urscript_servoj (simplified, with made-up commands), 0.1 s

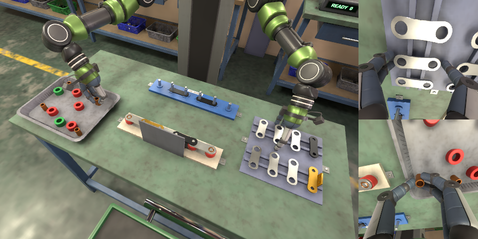R joints 29 0 89 40 -95 82, 435 -338 913, 0 0 -100, -34 -94 0, 8, tips 0 -13 145, 12 13 146, -12 12 146. L joints 26 -8 89 30 -52 128, 428 343 861, -2 0 -100, 97 -23 -2, 98, tips 0 58 145, 12 -57 146, -12 -57 147. Torso joints 816. Base. Camera 884 43 1439, -62 -9 -78, -18 98 2
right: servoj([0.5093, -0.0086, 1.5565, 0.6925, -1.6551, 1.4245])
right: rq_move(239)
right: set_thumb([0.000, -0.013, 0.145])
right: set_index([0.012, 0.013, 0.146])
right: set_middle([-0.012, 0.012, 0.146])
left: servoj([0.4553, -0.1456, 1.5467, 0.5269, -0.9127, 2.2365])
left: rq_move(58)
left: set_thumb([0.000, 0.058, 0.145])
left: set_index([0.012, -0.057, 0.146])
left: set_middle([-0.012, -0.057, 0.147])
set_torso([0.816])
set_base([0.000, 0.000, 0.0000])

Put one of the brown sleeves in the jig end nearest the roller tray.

right: servoj([0.4486, -0.1395, 1.7168, 0.6943, -1.7131, 1.4153])
right: rq_move(255)
right: set_thumb([0.000, -0.004, 0.142])
right: set_index([0.012, 0.006, 0.144])
right: set_middle([-0.012, 0.006, 0.144])
left: servoj([0.4545, -0.1444, 1.5455, 0.5261, -0.9127, 2.2374])
left: rq_move(57)
set_base([0.000, 0.000, -0.0001])
